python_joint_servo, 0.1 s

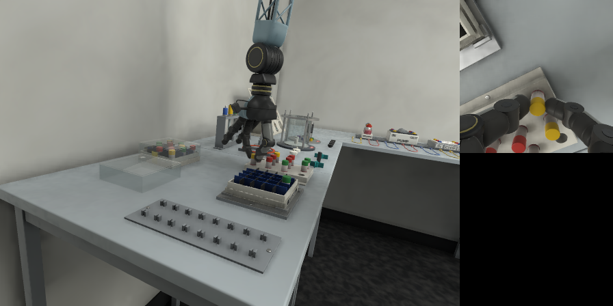R joints 11 66 -1 108 8 7 9, 610 -120 57, -1 0 -100, 87 -49 -1, 15, tips 0 -19 175, 30 126 155, 0 20 176, -30 127 155. Torso joints 787. Camera 352 608 235, 41 -88 -23, -89 -44 9
arm.servo_j([0.200, 1.159, -0.017, 1.879, 0.147, 0.115, 0.162])
arm.gripper.move(0.015)
arm.move_thumb(0.000, -0.019, 0.175)
arm.move_index(0.030, 0.126, 0.155)
arm.move_middle(0.000, 0.020, 0.176)
arm.move_ring(-0.030, 0.127, 0.155)
torso.move(0.787)

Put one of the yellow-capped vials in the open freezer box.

arm.gripper.move(0.000)
arm.move_thumb(0.000, -0.015, 0.174)
arm.move_index(0.030, 0.127, 0.155)
arm.move_middle(0.000, 0.014, 0.174)
